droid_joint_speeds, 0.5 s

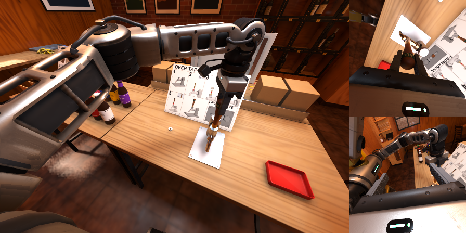R joints 25 56 21 117 -40 83 -29, 316 -226 434, 8 99 -15, 100 -8 -4, 110. L joints 103 0 -92 66 -77 94 167, 473 -53 248, 0 0 -100, 98 18 0, 30. Torso joints 435. Base. Camera 121 21 495, 72 19 -67, 25 -97 0

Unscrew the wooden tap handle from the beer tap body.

[0.00, 0.00, 0.00, 0.00, 0.00, 0.00, 0.00, 0.00, 0.00, 0.00, 0.00, 0.00, 0.00, 0.00, 0.00, 0.58, 0.000, 0.000, 0.000, 0.000]
